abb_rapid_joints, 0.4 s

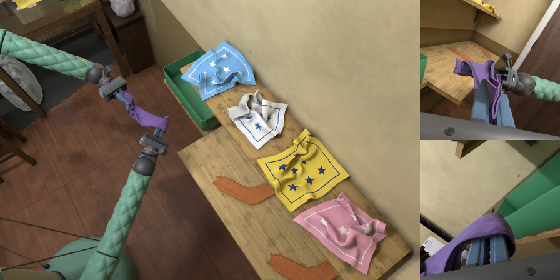R joints 13 1 -39 83 25 3 21, 783 214 963, 78 61 9, 53 -58 -61, 4. L joints 59 66 -98 91 11 50 -122, 708 345 1020, 26 -96 -9, -94 -27 21, 4. Torso joints 929. Base. Camera 624 -423 2079, 23 37 -90, 83 -55 -2
T_ROB_R: MoveAbsJ [13.1,1.0,-39.4,83.5,25.5,2.9,21.4], vmax, fine, tool0;
T_ROB_R: g_MoveTo 3.8;
T_ROB_L: MoveAbsJ [58.9,65.7,-97.9,91.4,10.8,49.8,-121.6], vmax, fine, tool0;
T_ROB_L: g_MoveTo 4.3;
Set_torso [929.5];
Set_base [0.0,0.0,0.0];

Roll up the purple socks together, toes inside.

T_ROB_R: MoveAbsJ [13.2,1.2,-39.4,83.4,25.5,2.9,21.5], vmax, fine, tool0;
T_ROB_R: g_MoveTo 0.4;
T_ROB_L: MoveAbsJ [58.8,65.3,-97.8,90.8,10.8,49.7,-121.6], vmax, fine, tool0;
T_ROB_L: g_MoveTo 4.0;
